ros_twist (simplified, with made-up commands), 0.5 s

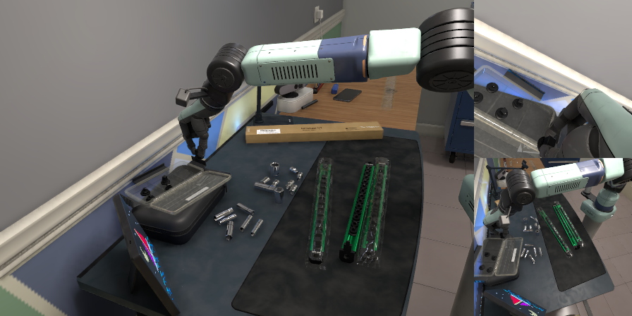R 39 -766 161, 1 0 -100, -57 -82 -1, 3, tips 15 32 124, 16 55 126, 6 45 63, -10 43 56, -22 42 51. Camera 813 -528 561, -87 -16 -47, -15 99 -5

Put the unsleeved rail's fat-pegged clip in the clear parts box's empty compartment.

twist: {linear: {x: -0.005, y: -0.011, z: -0.003}, angular: {x: 0.00, y: 0.00, z: 0.00}}
gripper: {position: 0.000}
thumb: {thumb_x: 0.000, thumb_y: 0.000, thumb_z: 0.000}
index: {index_x: 0.000, index_y: 0.000, index_z: 0.000}
middle: {middle_x: 0.000, middle_y: 0.000, middle_z: 0.000}
ring: {ring_x: 0.000, ring_y: 0.000, ring_z: 0.000}
little: {little_x: 0.000, little_y: 0.000, little_z: 0.000}
